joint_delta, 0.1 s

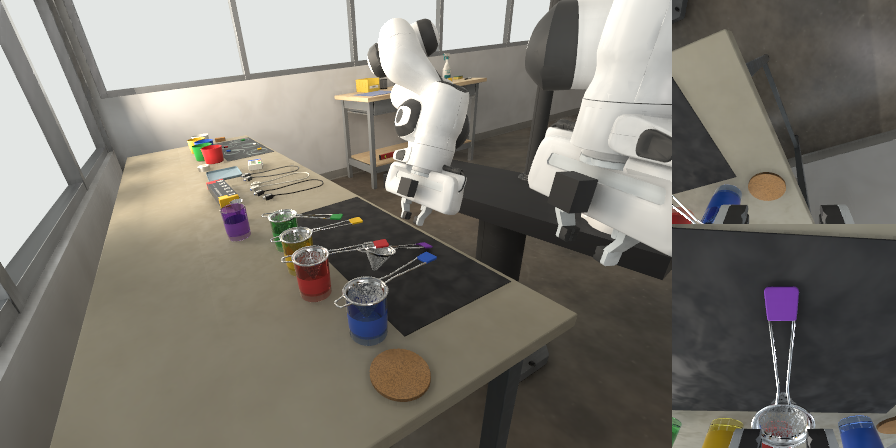R joints 22 46 28 84 -51 47 78, 636 136 98, 38 -3 -92, 8 100 0, 27. L joints -16 22 5 98 2 55 -40, 720 490 210, 9 -4 -99, 45 89 0, 42. Camera 1139 613 430, -48 -76 -44, -82 57 -10

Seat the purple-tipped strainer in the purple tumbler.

R502519493482497495495515 L500502500498500501500500
